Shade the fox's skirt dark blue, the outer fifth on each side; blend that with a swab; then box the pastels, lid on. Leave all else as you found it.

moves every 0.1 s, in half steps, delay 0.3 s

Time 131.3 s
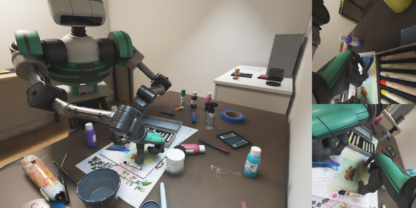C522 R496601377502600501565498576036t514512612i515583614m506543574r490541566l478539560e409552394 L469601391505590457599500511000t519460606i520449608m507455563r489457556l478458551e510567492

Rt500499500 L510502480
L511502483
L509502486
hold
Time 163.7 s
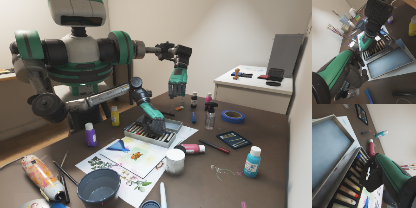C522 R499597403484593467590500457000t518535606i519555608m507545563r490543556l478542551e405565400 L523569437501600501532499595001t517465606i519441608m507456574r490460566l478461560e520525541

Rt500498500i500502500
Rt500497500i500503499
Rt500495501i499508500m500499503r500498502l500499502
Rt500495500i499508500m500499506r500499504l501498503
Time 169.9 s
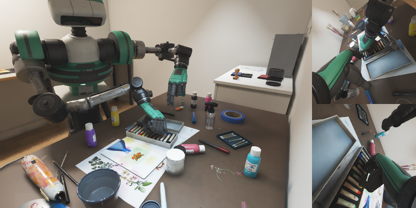C522 R499597404484593467590500457008t517531607i518563608m506543574r490541566l479539559e405565401 L523569437500600501532499595096t515511623i524396625m506395625r490460566l478461560e520525541

R494444493e506464472
R487430482e501462468
R478420468500502500500e493468467
R468418458
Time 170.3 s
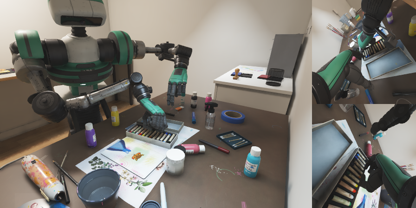C522 R499591404485593467590500457008t517531607i518564608m506543574r490541566l479539559e406563400 L523569437500600501532499595096t515509624i523398625m506397626r490460566l478461560e520525541

R464422453501500498500
R465428455502496494500
R466440464506494489500e463504478 L494502500500502500500
R469452474511492483500 L485506499
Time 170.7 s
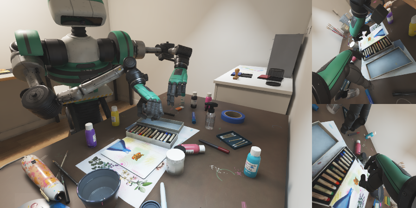C522 R494574396485593467590499457008t517531607i518564608m506543574r490541566l479539559e405556393 L523569437500600501532499595096t515509624i523398625m506397626r490460566l478461560e520525541

R470462484513490477500 L472514496500506500500
R472468490512488473500 L458520493500508500500
R474474495513486471500 L452530493500510500500
R474474495516486470500 L453538493500508500500
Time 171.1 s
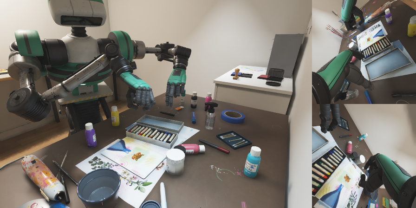C522 R487562390496596472592492461008t517531607i518564608m506543574r490541566l479539559e397556387 L521570437500600501533499594096t515509624i523398625m506397626r490460566l478461560e520525541

R474474495516486470500 L464540493500506500500
R474474495516486470500 L478538496500504500500
R474476495516486470500 L492530499
R474476495516486470500 L497520501
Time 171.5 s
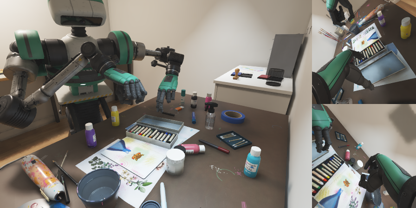C522 R482556389520596483592475469008t517531607i518564608m506543574r490541566l479539559e384562385 L511577435500600501539499592096t515509624i523398625m506397626r490460566l478461560e520532540

R475476493516488470500 L500510500
R477476494516486470500
R476476495515486471500
R476476495515486471500
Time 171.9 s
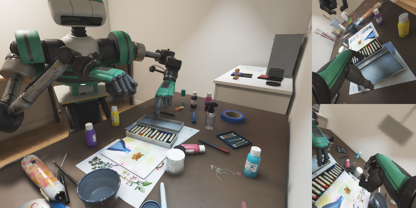C522 R478551388543590497587458474008t517531607i518564608m506543574r490541566l479539559e370567387 L509583435500600501540499592096t515509624i523398625m506397626r490460566l478461560e520535539

R476478495516486470500
R477478494516486470500
R477478494516486470500e457510518
R477478494516486470500
